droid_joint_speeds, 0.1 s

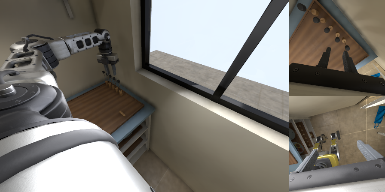R joints -4 131 43 131 -37 86 -124, 251 -206 406, 0 0 -100, 0 -100 0, 110. L joints 80 83 -81 69 -91 89 17, 382 603 194, -1 0 -100, 52 -85 0, 34. Torso joints 463. Base. Head 43 44. Camera 103 55 540, 53 49 -69, 68 -73 0

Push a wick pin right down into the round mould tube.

[-0.11, 0.03, -0.03, -0.08, -0.05, -0.03, -0.06, 0.00, 0.01, -0.08, 0.00, -0.07, -0.03, 0.03, 0.01, 0.69, 0.000, -0.012, 0.000, 0.02, 0.00, 0.00]
